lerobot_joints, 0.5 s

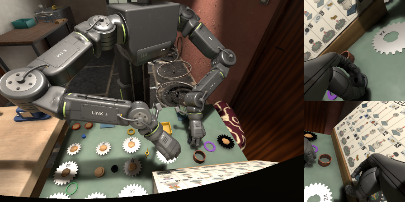R joints 65 65 -90 120 44 -43 59, 470 -186 932, -5 20 -98, 97 26 0, 10, tips 13 23 105, 13 55 105, 5 37 62, -9 34 55, -18 33 50. L joints 54 25 -96 100 19 -57 66, 448 -20 815, 0 0 -100, -87 50 0, 29, tips 13 -18 104, 20 -58 105, 5 -60 105, -8 -34 50, -17 -34 45. Torso joints 789. Base. Camera 637 -395 1404, -60 44 -66, 59 80 0
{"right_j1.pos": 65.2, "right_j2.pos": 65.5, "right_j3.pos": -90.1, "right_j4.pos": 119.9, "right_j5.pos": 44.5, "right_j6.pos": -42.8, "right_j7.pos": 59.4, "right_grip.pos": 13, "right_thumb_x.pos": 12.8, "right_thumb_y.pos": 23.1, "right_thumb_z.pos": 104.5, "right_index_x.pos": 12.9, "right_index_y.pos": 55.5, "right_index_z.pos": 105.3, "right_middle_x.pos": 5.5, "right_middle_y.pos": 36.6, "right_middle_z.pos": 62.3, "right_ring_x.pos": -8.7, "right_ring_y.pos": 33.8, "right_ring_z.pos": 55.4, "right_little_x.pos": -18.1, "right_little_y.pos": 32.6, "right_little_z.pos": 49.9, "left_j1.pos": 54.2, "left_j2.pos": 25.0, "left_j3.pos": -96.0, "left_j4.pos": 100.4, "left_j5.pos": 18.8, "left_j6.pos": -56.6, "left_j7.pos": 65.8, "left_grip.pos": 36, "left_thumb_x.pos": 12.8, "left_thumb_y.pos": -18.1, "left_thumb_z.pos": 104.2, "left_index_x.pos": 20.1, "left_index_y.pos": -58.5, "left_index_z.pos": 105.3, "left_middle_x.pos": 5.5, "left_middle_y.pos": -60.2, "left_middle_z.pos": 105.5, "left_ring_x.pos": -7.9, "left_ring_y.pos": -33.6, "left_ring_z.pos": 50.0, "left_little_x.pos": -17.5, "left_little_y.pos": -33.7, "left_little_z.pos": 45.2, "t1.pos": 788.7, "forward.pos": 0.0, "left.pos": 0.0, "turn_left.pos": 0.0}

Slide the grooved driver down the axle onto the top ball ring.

{"right_j1.pos": 65.2, "right_j2.pos": 65.5, "right_j3.pos": -90.1, "right_j4.pos": 119.9, "right_j5.pos": 44.4, "right_j6.pos": -42.8, "right_j7.pos": 59.4, "right_grip.pos": 13, "right_thumb_x.pos": 13.0, "right_thumb_y.pos": 23.0, "right_thumb_z.pos": 104.5, "right_index_x.pos": 12.9, "right_index_y.pos": 55.9, "right_index_z.pos": 105.3, "right_middle_x.pos": 5.4, "right_middle_y.pos": 36.8, "right_middle_z.pos": 61.8, "right_ring_x.pos": -8.8, "right_ring_y.pos": 33.8, "right_ring_z.pos": 54.9, "right_little_x.pos": -17.4, "right_little_y.pos": 32.6, "right_little_z.pos": 49.3, "left_j1.pos": 58.3, "left_j2.pos": 28.1, "left_j3.pos": -96.7, "left_j4.pos": 105.8, "left_j5.pos": 24.6, "left_j6.pos": -54.8, "left_j7.pos": 59.2, "left_grip.pos": 17, "left_thumb_x.pos": 14.7, "left_thumb_y.pos": -33.1, "left_thumb_z.pos": 101.2, "left_index_x.pos": 19.0, "left_index_y.pos": -50.5, "left_index_z.pos": 103.5, "left_middle_x.pos": 5.2, "left_middle_y.pos": -50.8, "left_middle_z.pos": 102.5, "left_ring_x.pos": -8.9, "left_ring_y.pos": -34.5, "left_ring_z.pos": 47.7, "left_little_x.pos": -17.8, "left_little_y.pos": -34.5, "left_little_z.pos": 43.0, "t1.pos": 788.8, "forward.pos": 0.1, "left.pos": 0.0, "turn_left.pos": 0.0}
